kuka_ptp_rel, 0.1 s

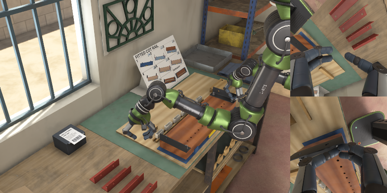R joints 1 -23 116 -11 -55 -163, 381 -245 88, 0 0 -100, -96 26 0, 0, tips 0 -8 129, 12 7 131, -12 7 131. L joints 23 5 107 -16 -76 -156, 500 433 195, 0 0 -100, 67 74 0, 26, tips 0 22 129, 12 -21 130, -12 -21 130. Torso joints 752. Base. Camera -137 1187 1033, 53 -66 -54, -79 -62 -2

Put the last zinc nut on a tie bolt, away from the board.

R: PTP_REL {A1 -0.16, A2 -0.01, A3 -0.37, A4 -0.17, A5 0.34, A6 0.28}
L: GRIP(26.4)
